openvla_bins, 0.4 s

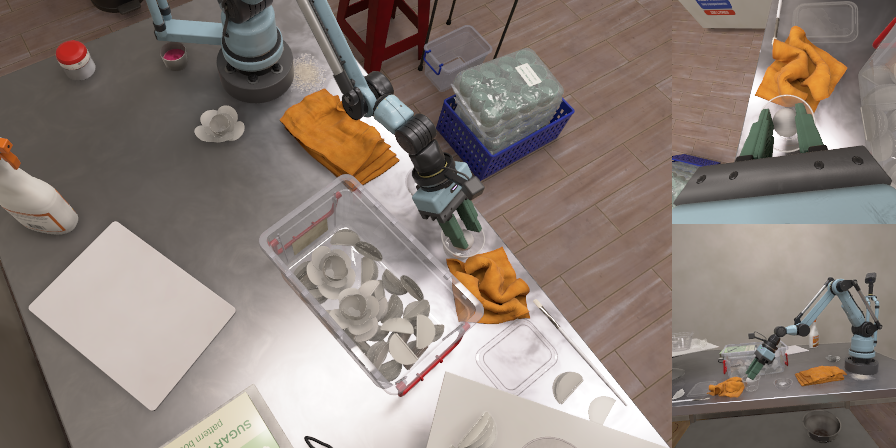R 224 16 950, 48 71 52, -65 68 -34, 31. Camera 922, 2 -44 -90

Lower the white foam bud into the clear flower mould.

128 121 115 128 128 128 82
